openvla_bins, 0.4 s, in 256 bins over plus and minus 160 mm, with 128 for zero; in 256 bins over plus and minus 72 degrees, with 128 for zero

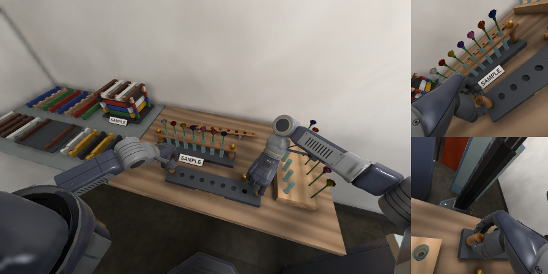R 196 183 579, 0 69 73, -61 58 -54, 18, tips 15 29 125, 24 61 126, 6 63 126, -10 40 66, -21 39 60. L -141 112 645, 0 69 73, -36 68 -64, 20, tips 15 -29 124, 24 -63 125, 7 -64 125, -10 -40 66, -22 -39 59. Base. Camera 632, 0 -68 -73

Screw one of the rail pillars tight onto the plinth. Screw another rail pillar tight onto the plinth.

128 129 128 128 167 169 8 128 129 128 128 128 128 128 128 128 128 128 125 129 128 126 128 129 128 128 159 162 10 128 128 128 128 128 128 128 128 128 128 128 125 129 128 126 128 128 128
